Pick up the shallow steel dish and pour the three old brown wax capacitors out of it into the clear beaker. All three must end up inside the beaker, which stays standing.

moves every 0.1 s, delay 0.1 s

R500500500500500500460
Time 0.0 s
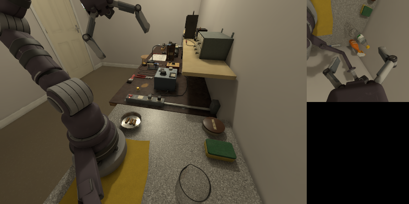C539 R492513307554575463582462543092e430505316

R503503500503500501460
R508506501507499502460
R514512502512499504460
R519517503517499506460
R522521504520500507460
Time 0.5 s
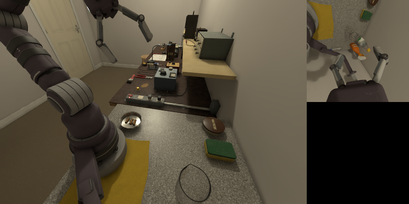C539 R494515307552580470583461541069e431503315

R522522506522500508460
R521523507522501509462
R519525509521502510500
R517526510520504511500
R515528511520505512500
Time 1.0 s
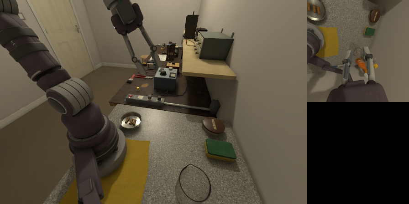C539 R503525310541591495588462528023e438496307

R512529512519506512500
R510531513518506513500
R507532513517507514500
R504534514516508515500
R500537514515510516500
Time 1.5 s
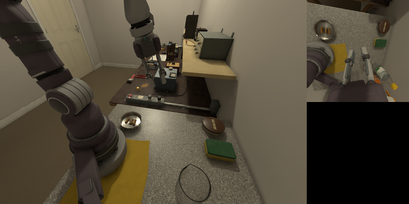C539 R508536314526595515595472513017e449491301

R497539514513511517500
R493541513511512517500
R489543513510512518500
R485546512508512518500
R481549510506513519500
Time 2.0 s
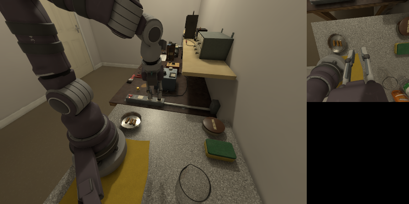C539 R506554321505595531600497493017e460490299

R477552508503513519500
R473554506501513519500
R473550504500512517500
R476542502499510514500
R483529501498507509500
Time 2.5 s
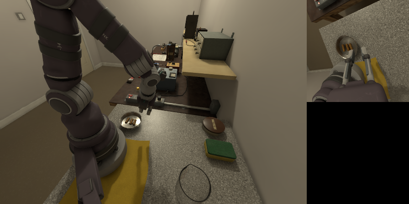C539 R496575324487592536594523475017e475492297

hold
R496506500
hold
hold
hold
R499512501501500501500
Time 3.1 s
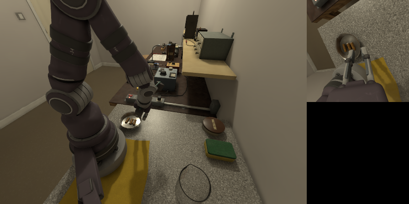C539 R493581324483592535591528471017e481495297

R498523503
R496530505
R496528507
R496523507
R496518506
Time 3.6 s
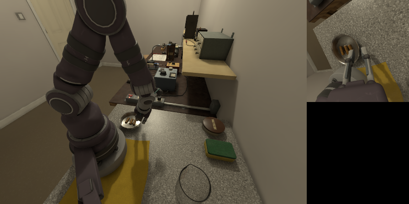C539 R492589325482592536591529471017e489500298

R498511504
hold
hold
hold
R500500500500500500483
hold
